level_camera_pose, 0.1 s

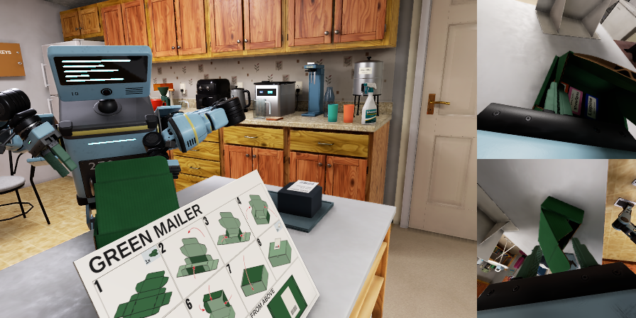R -463 231 839, 54 84 4, -68 41 61, 60. L -228 351 954, 33 59 -74, -86 -14 -50, 2. Base. Camera 469, -1 25 97, 100 3 0
R384558460554584504432541561060 L443588488533559426414486450002 B500500500

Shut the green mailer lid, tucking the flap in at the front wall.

R387555458559580514444527578060 L443588488533558426414485451000
